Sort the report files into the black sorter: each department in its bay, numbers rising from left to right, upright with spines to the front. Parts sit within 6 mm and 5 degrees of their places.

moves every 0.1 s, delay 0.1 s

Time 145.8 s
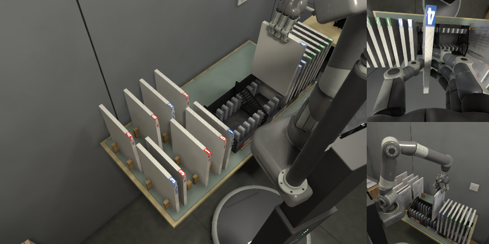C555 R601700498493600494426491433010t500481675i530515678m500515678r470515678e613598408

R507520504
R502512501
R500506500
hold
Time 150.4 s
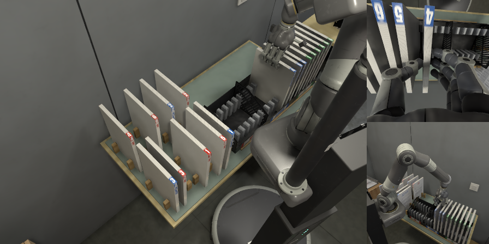C555 R601737501496600496427495432019t500476675i530519678m500519678r470519678e622607428

R484480484t500501500i500502500m500502500r500502500
R472483472t500503500
R463488463
R457492457
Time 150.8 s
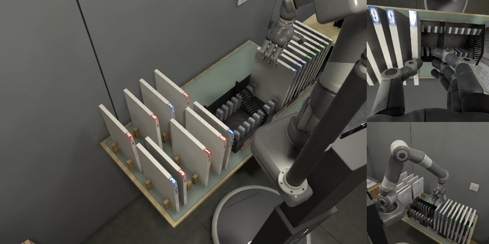C555 R594729494495600496427494432022t500475676i530521678m500520678r470520678e617602419

R453496455t500500501r500501500
R453498454
R453500453t500499500
R453500453
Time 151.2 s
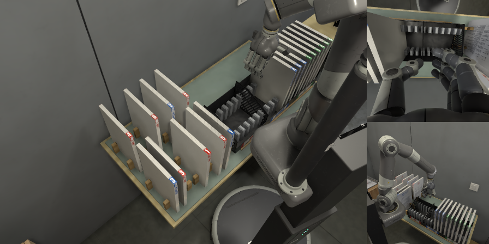C555 R574726474496600496426495432021t500477676i530521678m500521678r470521678e605597403

R453500453
R452500454
R452500454
R453500454e491500483
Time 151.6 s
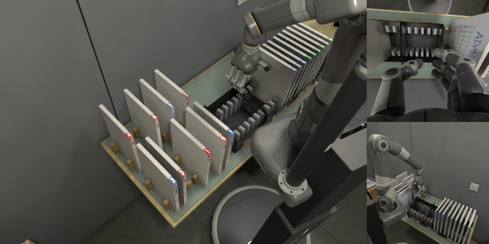C555 R553726453496600497426495432021t500476676i530521678m500521678r470522678e597596390

R453500454e494500489
R452500454e498500501
R454500456e502500514
R459500462
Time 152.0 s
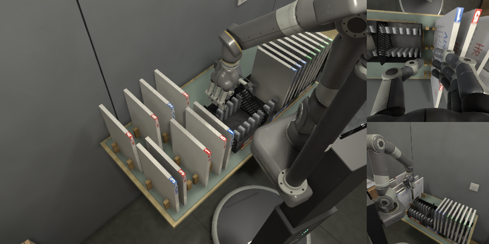C555 R533727433497600497426495432022t500476676i530521678m500521678r470522678e595596385

R464500466
R464500467e501506555
R462500464e492511560
R460500463e481515554
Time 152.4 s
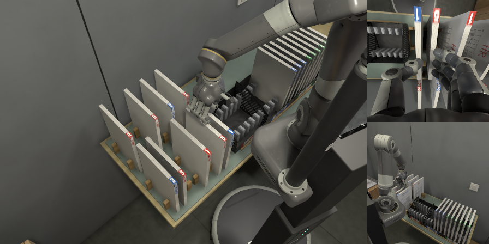C555 R517727416496600496426495432022t500476676i530521678m500521678r470522678e596597403

R460500462e471519546
R460500462e465522540
R460499461e459525535
R460499460e454528529
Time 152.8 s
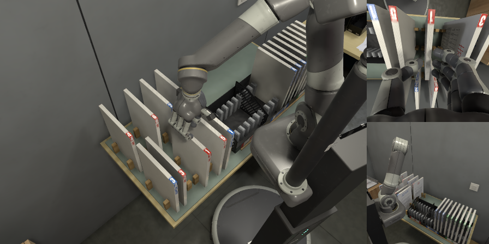C555 R499727400496600496427495432022t500476676i530521678m500521678r470522678e583605423

R459502460e452526513
R460505460e452521497
R463507462e457518489
R470508469e465515488
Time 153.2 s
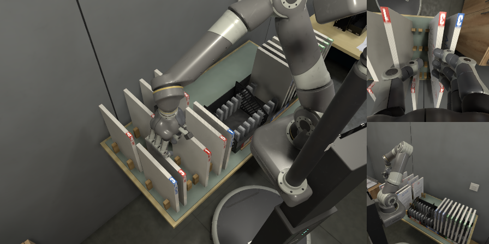C555 R482728382497600496426495433022t500476676i530521678m500521678r470522678e562617430

R478508479e475512490
R487505488e486507494
R494503494
hold
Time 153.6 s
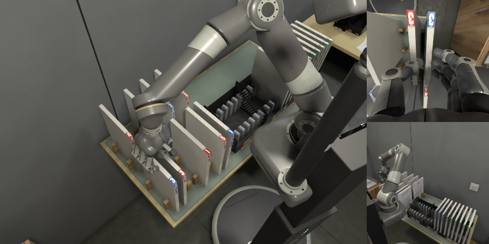C555 R471731372496600496426495432022t500476676i530521678m500521678r470522678e549623425

hold
hold
hold
R500506500
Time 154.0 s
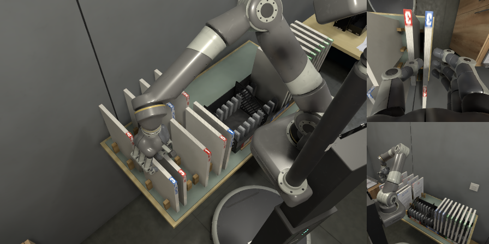C555 R471731371496600496426494432022t500476676i530521678m500521678r470522678e549623425

R501511500500501500500
R501513500
R501511500
R500508500500500501500
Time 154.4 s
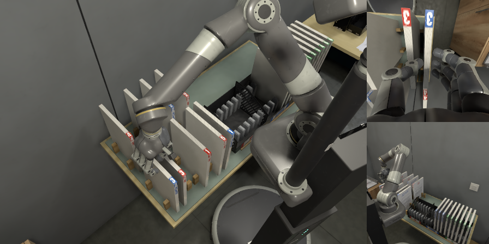C555 R471735371496600496426494433021t500476676i530521678m500521678r470522678e548624425

R500506500
hold
hold
Rt500499501
